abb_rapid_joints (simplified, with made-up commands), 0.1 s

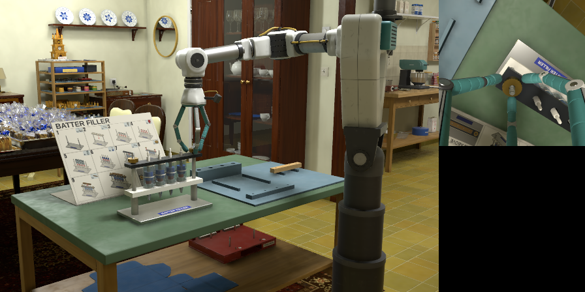R joints 90 32 -99 83 -89 81 160, 564 -86 189, 0 0 -100, 33 94 0, 36, tips 0 -24 199, 21 12 200, -21 12 199. Torso joints 469. Base. Camera -200 1322 507, 42 -89 -19, -90 -43 0
MoveAbsJ [90.1,31.8,-98.5,82.8,-89.1,81.4,160.1], v10, fine, tool0;
g_MoveTo 35.8;
Set_thumb [0.0,-24.2,199.1];
Set_index [20.7,12.3,199.9];
Set_middle [-21.3,12.3,199.3];
Set_torso [469.2];
Set_base [0.0,0.0,0.0];

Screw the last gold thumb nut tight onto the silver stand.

MoveAbsJ [90.0,31.7,-98.3,82.6,-89.1,81.5,139.2], v10, fine, tool0;
g_MoveTo 36.0;
Set_thumb [0.0,-25.2,199.1];
Set_index [20.9,12.3,199.8];
Set_middle [-21.2,12.3,199.2];
Set_base [-0.1,0.1,0.0];
